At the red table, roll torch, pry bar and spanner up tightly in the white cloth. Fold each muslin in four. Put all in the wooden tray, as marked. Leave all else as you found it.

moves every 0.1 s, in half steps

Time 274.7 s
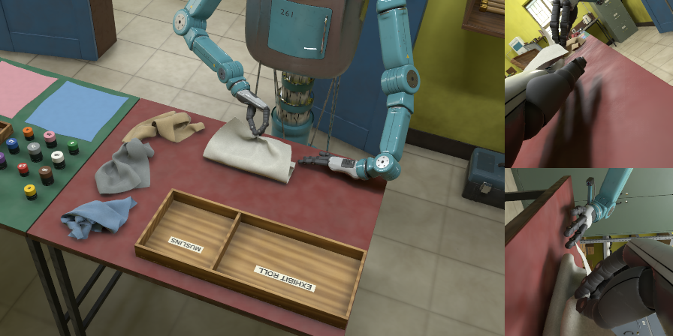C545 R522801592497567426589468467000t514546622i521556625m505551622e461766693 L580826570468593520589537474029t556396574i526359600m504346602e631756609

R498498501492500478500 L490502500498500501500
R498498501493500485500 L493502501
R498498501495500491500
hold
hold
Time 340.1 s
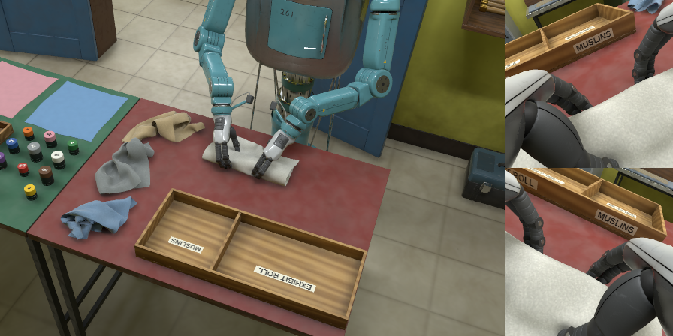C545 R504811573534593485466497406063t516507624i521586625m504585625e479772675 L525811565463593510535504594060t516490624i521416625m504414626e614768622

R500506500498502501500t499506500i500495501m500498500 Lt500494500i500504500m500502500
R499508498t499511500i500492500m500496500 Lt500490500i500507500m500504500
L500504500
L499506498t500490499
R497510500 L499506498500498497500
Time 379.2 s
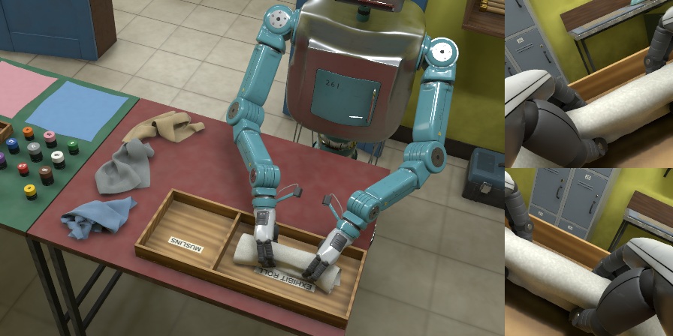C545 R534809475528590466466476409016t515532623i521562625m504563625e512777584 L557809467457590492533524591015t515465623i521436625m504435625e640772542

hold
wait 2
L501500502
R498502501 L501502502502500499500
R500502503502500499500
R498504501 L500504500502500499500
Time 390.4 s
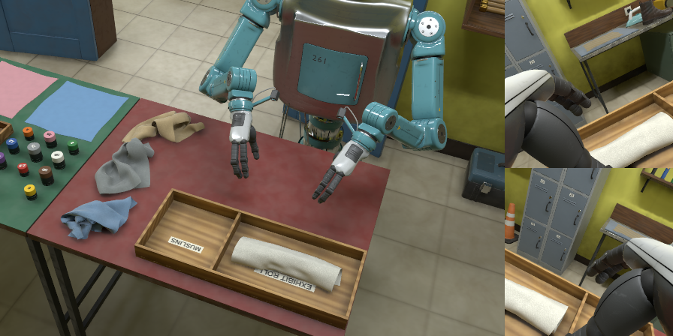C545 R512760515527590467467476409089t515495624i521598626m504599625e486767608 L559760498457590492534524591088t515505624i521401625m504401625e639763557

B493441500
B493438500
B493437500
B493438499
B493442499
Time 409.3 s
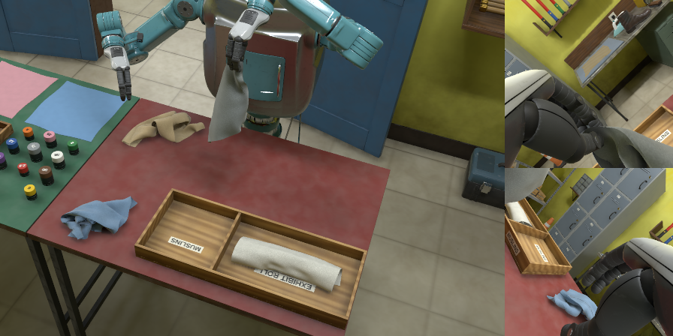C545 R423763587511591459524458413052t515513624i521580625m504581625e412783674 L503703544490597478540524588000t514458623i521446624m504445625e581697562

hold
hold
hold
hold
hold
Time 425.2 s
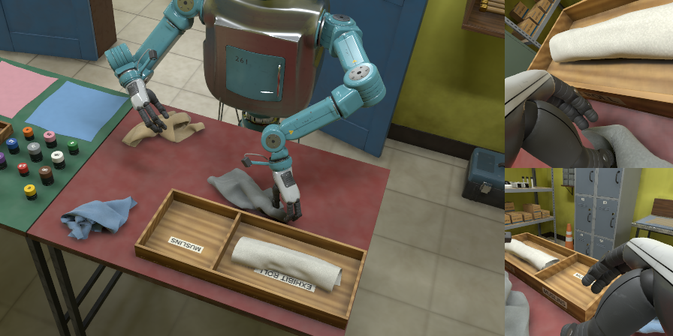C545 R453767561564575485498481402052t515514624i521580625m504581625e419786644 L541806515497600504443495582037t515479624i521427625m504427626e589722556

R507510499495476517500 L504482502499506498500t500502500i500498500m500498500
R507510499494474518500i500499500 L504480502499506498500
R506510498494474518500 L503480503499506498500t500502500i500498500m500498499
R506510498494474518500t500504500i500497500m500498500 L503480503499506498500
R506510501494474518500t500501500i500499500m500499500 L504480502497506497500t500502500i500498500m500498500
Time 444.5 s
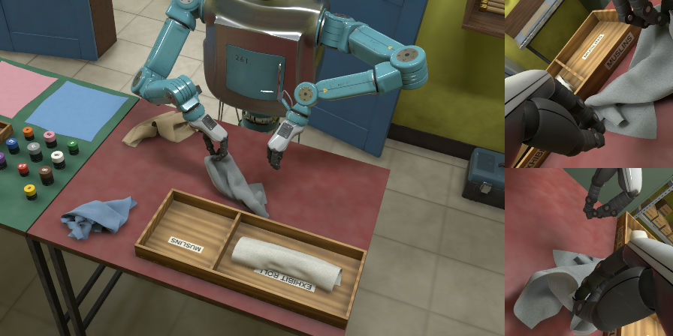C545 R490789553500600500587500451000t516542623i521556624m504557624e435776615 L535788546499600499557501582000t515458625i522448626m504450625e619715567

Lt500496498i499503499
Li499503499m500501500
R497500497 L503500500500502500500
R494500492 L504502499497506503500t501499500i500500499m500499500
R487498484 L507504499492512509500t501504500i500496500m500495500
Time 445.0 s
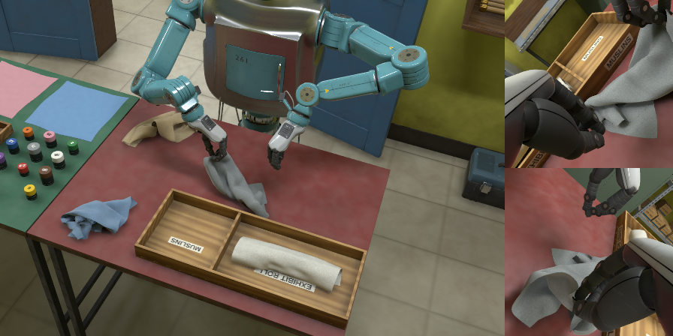C545 R489789552500600500587500451000t516542623i521556624m504557624e435776614 L536789546498600498559503580000t514458624i522448625m504449625e620715568

R482498478 L510506500489518514500t500508500i500490501m500491500
R479498474 L513506500485522517500t500505500i500496500m500495500
R477498472 L513508500485522517500t500508500i500493500m500492500e552542535
R476498470500502500500 L513508500485522517500t501504500i500498499m500496500e553546540
R478498469 L512508498484524518500t501507500i500493499m500493500e545538540
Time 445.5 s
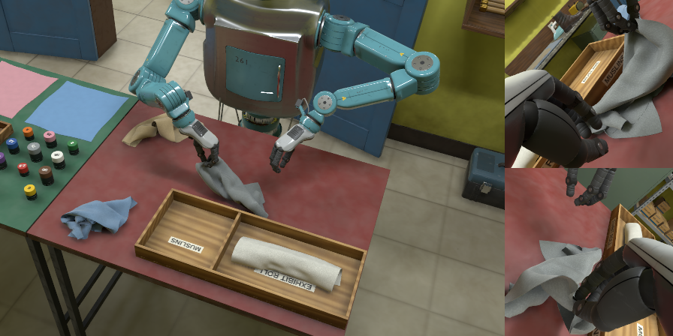C545 R484788545501600500587500450000t516542623i521556624m504557624e434773611 L538790545482597487572523566013t515467624i522439625m504439625e632725576

R478496469 L512506498484524518500t500503500i500497500m500497500
R477498472 L514508499484522518500t500507500i500493500m500493500
R477500472 L513508497485520517500t500504500i500496500m500496500
R482500478500500503500 L510506497489518512500t500506500i499495500m500495500
R489500486 L506504501493512508500
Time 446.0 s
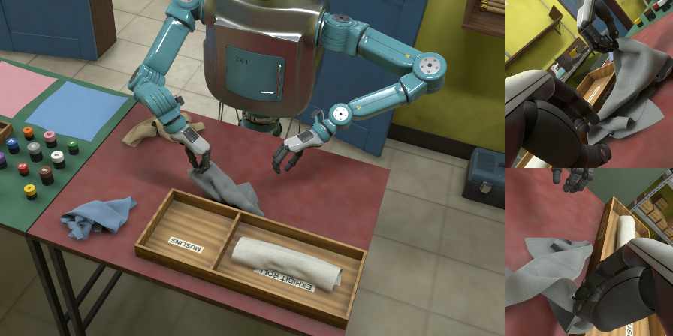C545 R478788538500600500587500450000t516542623i521556624m504557624e434769608 L541792545466592479578540547028t515474624i521432625m504432625e640731585

hold
L502502499498502501500i500499500
hold
L500500500
hold
L498500501
L485504510500498503500
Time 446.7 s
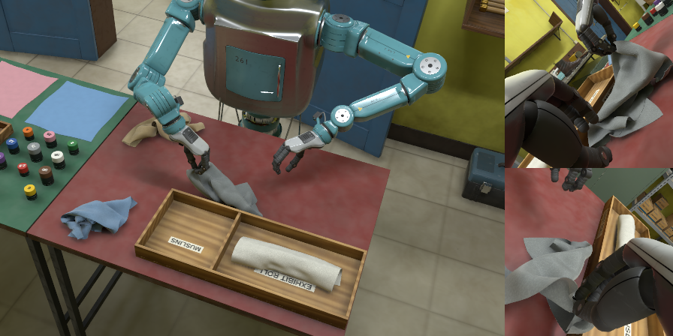C545 R478788538499600500587501450000t516542623i521556624m504557624e434768608 L541792545464591479579542546031t515476624i521430625m504431625e641731586

L466510522497494505500t500499500i500501500
L452516533492492509500t500497500m500501500
L442518539490490513500t500500501i500500501
L433520544490488516500t500498500i500501500
L428520548490488516500t500500501e443570461
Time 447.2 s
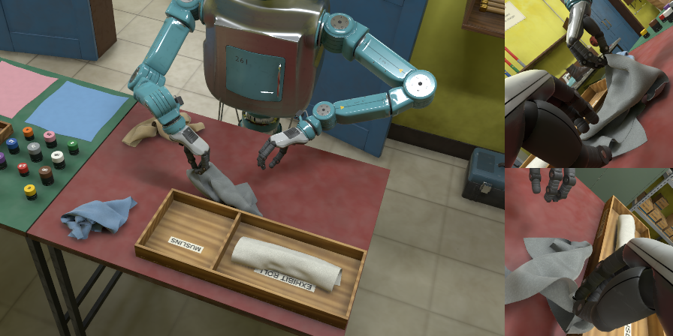C545 R478788538499600500587501450000t516542623i521556624m504557624e434768608 L528796553458586471571551549029t515475624i521431626m504431625e634744580

L426520549487488516500t500499500m500501500e431576463
L428522551487488516500i500501500e423584472
L430524547489488514500
L433524538490490513500
L445524521493492511500
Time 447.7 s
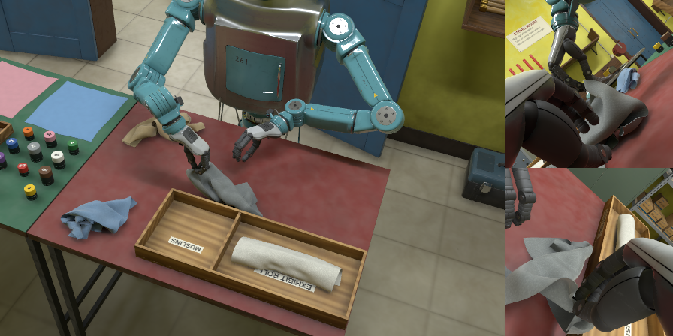C545 R478788538499600500587501450000t516542623i521556624m504557624e435768608 L508801564451576458558565550027t515474624i521432625m504432625e615766574

L457524504
L467526491498500501500e464516493
L473526483
L479522481
L482518484
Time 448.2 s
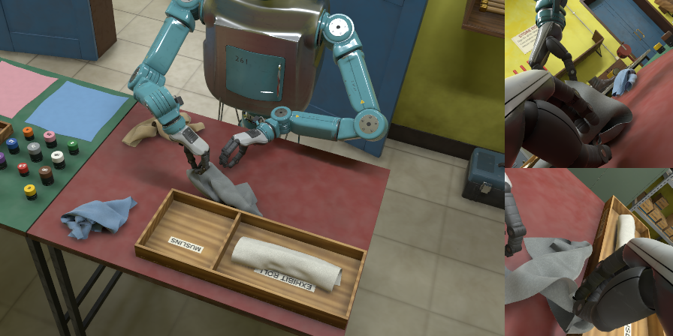C545 R478788538499600500587501450000t516542623i521556624m504557624e435768608 L500808562450574456555567549027t515474624i521433625m504432625e605772573

L490512490
hold
hold
L497502497t500499500i500501500m500501500
L493502495t500497499i500502500
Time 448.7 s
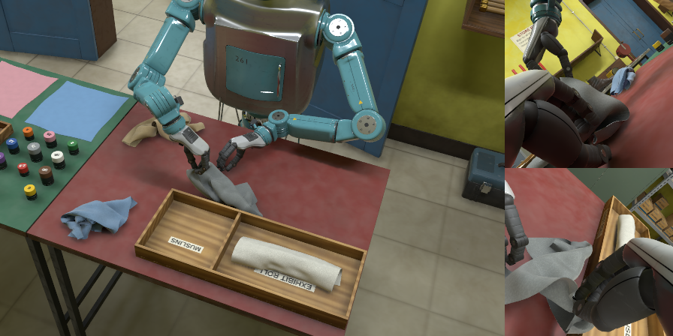C545 R478788538499600500587501450000t516542623i521556624m504557624e435768608 L498809561450574456555567549026t515474624i521433625m504432625e604772573

L492504493t501492498i500505499m500502499
L491504492t500495500i500504500m500504500
L490504490i500504500
L487504490i500503501m500503501
L487504490t500501500i501500500m500499500
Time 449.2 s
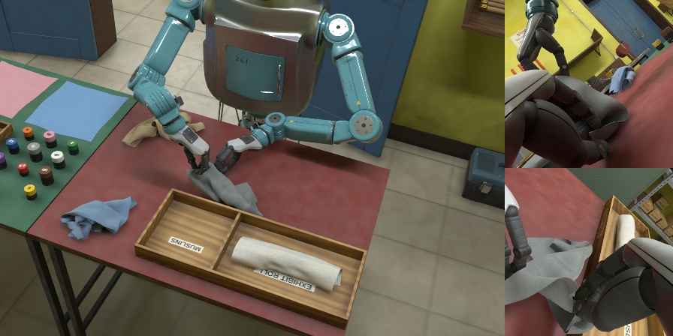C545 R478788538499600500587501450000t516542623i521556624m504557624e435768608 L495810559450574456555567549016t515468624i521438625m504437625e602773573

L488502489t500495499i500503499m500502500
L488502489t499500500i500501500m501500500
L490500490t500496499i500504499m500502499
L491500492t501493498i500506499m500503499
L492502493499500498500t500501500i500499500m500499500
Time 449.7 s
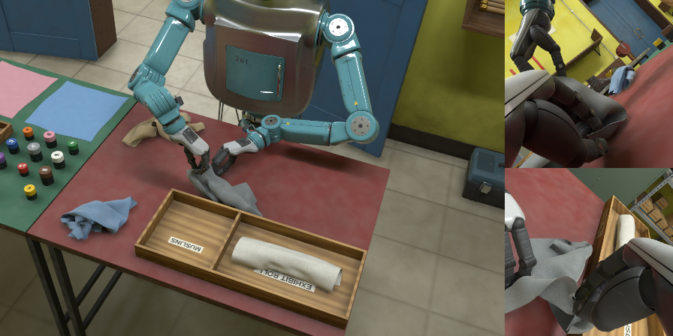C545 R478788538499600500587501450000t516542623i521556624m504557624e435768608 L492811556450574456555567549009t515464623i521442624m504438624e599773572

Lt500498500i500501500m500501500
Lt499504502i500497501m500500501
Lt500501500i500501500m500500501
Lt500494499i500505499m500502500
Lt500499500i500499500m500501500
Lt500502501i500498501
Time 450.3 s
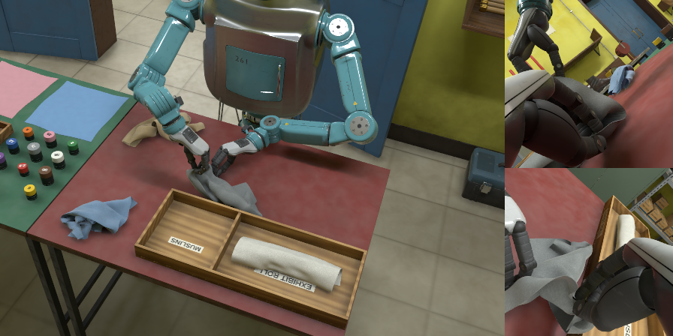C545 R478788538499600500587501450000t516542623i521556624m504557624e435768608 L492811556450574455556567549006t515462623i521443625m504440625e599773572

Lt500499500i500501500m500502500
Lt500500501i500501500
L500500497501502502500t500499500i500501500m500501500
Lt500496498i500502499m500501499
Lt500496500i500503500m500504500
L500502500
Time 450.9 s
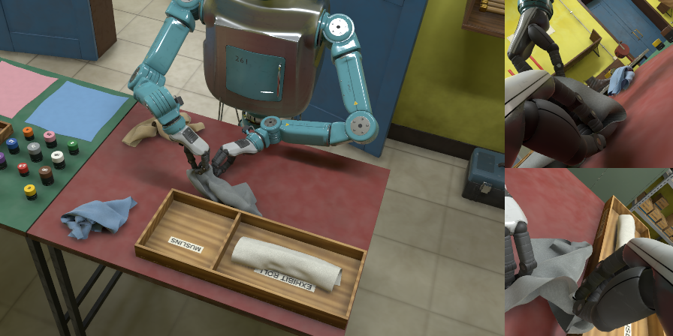C545 R478788538499600500587501450000t516542623i521556624m504557624e435768608 L492811555449574456556567549002t515460623i521445624m504442625e599773572

Li500502501m500504501e496496495
Lt500497500i500504500m500504500
Lt500495500i500505500m500505500
Li500505499m500505500
Lt500494500i500506499m500505500
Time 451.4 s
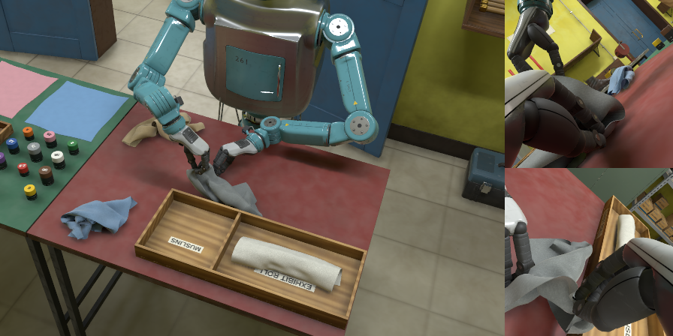C545 R478788538499600500587501450000t516542623i521556624m504557624e435768608 L492811555449574456556567549000t515459625i522447626m504449626e599772571

Li499504499m500501499
Lt501490496i499507497m500503498
Lt502483494i498513495m501507497
Lt502481493i498514494
hold
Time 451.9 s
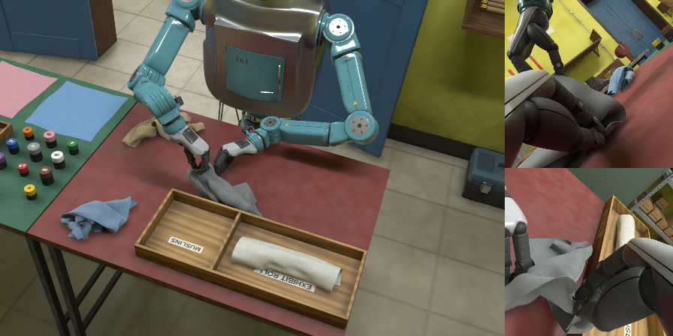C545 R478788538499600500587501450000t516542623i521556624m504557624e435768608 L492811555449574456556567549000t514457625i521450625m505451626e599772571

Lm500506497
hold
Li501513495
hold
hold
hold
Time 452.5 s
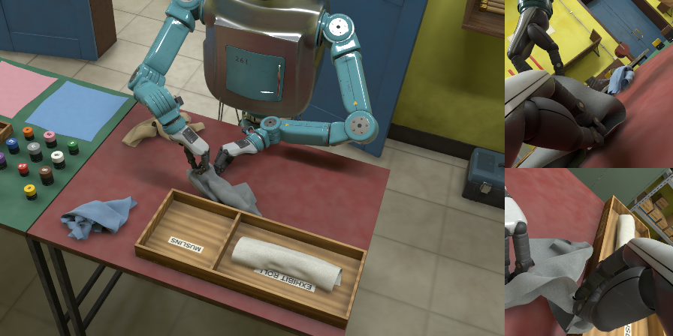C545 R478788538499600500587501450000t516542623i521556624m504557624e435768608 L492811555449574456556567549000t514456625i522451625m504451626e599772571

hold
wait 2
R498500501 L504496502
L507490505
R498498504 L509486505
R498498504 L512486506
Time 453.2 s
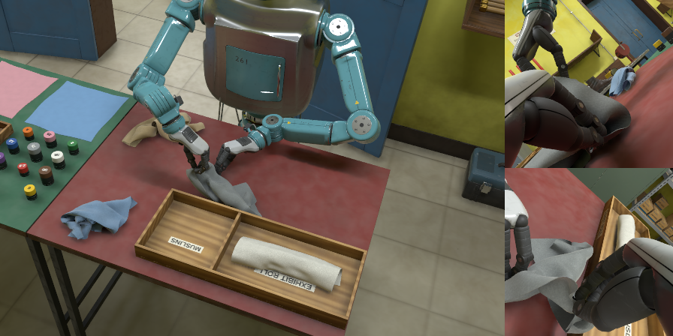C545 R478787538499600500587501450000t516542623i521556624m504557624e434768608 L493809556449574456556567549000t513456625i522452625m504451626e600772571

R498498507500500497500 L513484507
R498496507 L513482507
R498496510 L517480505500500497500
R497496513 L518478503
R495494517499502498500 L522476502503502497500
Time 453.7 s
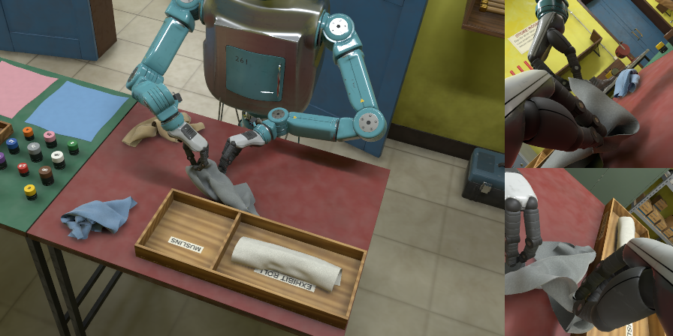C545 R477786541501600500587499450000t516542623i521556624m504557624e433769609 L498804558450575457557566549000t513456625i522452625m504451626e604769571

R495492519497504497500 L526472500505504496500
R495492522497504497500 L529470497503506495500e531462490
R495492522499504496500 L529470497502506496500e532460492
R495494522499504496500 L529470497502504496500
R495492522497504497500 L529470497505504496500
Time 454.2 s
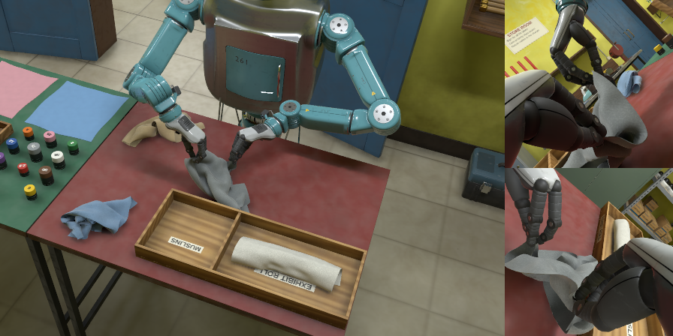C545 R476784546504600498585495447000t516542623i521556624m504557624e429773614 L505796558451578461561562548000t513456625i522452625m504451626e613760569

R496492524497504497500 L527470496505504496500
R496492524499504496500 L526470497503506495500
R495494522499504496500 L526470497503506495500
R495494519 L526472497505504496500
R497494518499502498500 L522476498503504497500
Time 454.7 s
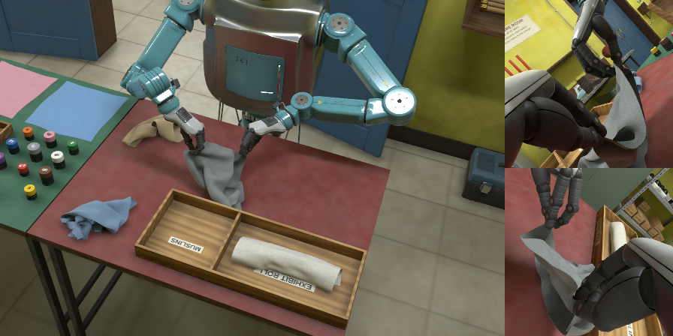C545 R475782552507600496583492444000t516542623i521556624m504557624e426775619 L513789557453581466566558548000t513456625i522452625m504451626e622751571

R497494515499502498500 L517482499
L510490500
L504496499502500499500
hold
R500500500
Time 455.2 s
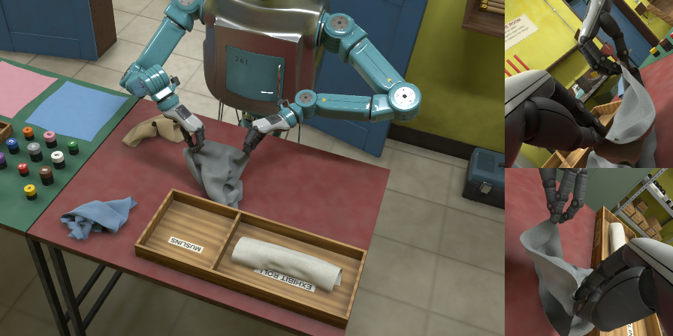C545 R474782554507600495582491444000t516542623i521556624m504557624e425776620 L514787557453582467567557548000t513456625i522452625m504451626e624748572

hold
hold
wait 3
R503492500500502500500 L505490496500502500500
R507482502 L511480491500504497500
R509474505500502500500 L517470489502506496500
